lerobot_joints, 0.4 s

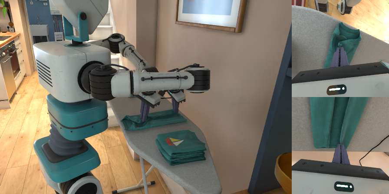R joints 91 33 -105 95 -105 55 -97, 571 -88 910, 37 22 -90, 19 93 31, 3. L joints 102 -15 -108 86 101 -86 106, 348 -74 924, 9 26 -96, -15 96 25, 4. Torso joints 390. Base. Camera -267 -824 1434, 59 71 -38, 77 -64 2
{"right_j1.pos": 91.4, "right_j2.pos": 32.8, "right_j3.pos": -104.6, "right_j4.pos": 94.8, "right_j5.pos": -105.4, "right_j6.pos": 54.8, "right_j7.pos": -97.0, "right_grip.pos": 2, "left_j1.pos": 102.2, "left_j2.pos": -15.1, "left_j3.pos": -108.1, "left_j4.pos": 85.9, "left_j5.pos": 100.8, "left_j6.pos": -85.9, "left_j7.pos": 105.5, "left_grip.pos": 3, "t1.pos": 389.5, "forward.pos": 0.0, "left.pos": 0.0, "turn_left.pos": 0.0}

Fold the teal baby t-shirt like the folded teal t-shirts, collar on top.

{"right_j1.pos": 90.7, "right_j2.pos": 33.6, "right_j3.pos": -104.9, "right_j4.pos": 95.3, "right_j5.pos": -106.2, "right_j6.pos": 53.6, "right_j7.pos": -97.3, "right_grip.pos": 4, "left_j1.pos": 100.8, "left_j2.pos": -16.9, "left_j3.pos": -109.2, "left_j4.pos": 83.5, "left_j5.pos": 100.7, "left_j6.pos": -86.0, "left_j7.pos": 107.4, "left_grip.pos": 5, "t1.pos": 389.5, "forward.pos": 0.0, "left.pos": 0.0, "turn_left.pos": 0.0}
